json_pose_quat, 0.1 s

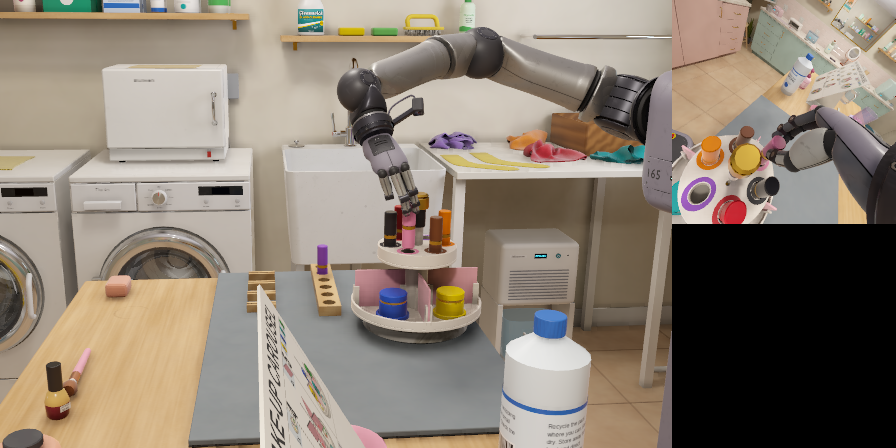R 536 -81 219, -30 7 -95, 26 97 -2, 13, tips 13 26 104, 20 51 106, 6 52 105, -8 36 47. Base. Camera 1023 927 486, -33 -91 -26, -94 34 1
{"arm": {"position": [0.536, -0.081, 0.219], "rotation": [0.156, -0.132, -0.979, -0.013], "gripper": 0.013, "thumb": [0.013, 0.026, 0.104], "index": [0.020, 0.051, 0.106], "middle": [0.006, 0.052, 0.105], "ring": [-0.008, 0.036, 0.047]}, "base": [0.000, 0.000, 0.000]}

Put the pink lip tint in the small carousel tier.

{"arm": {"position": [0.536, -0.081, 0.215], "rotation": [0.154, -0.134, -0.979, 0.000], "gripper": 0.000, "thumb": [0.015, 0.038, 0.101], "index": [0.019, 0.044, 0.104], "middle": [0.005, 0.049, 0.104], "ring": [-0.008, 0.036, 0.046]}}
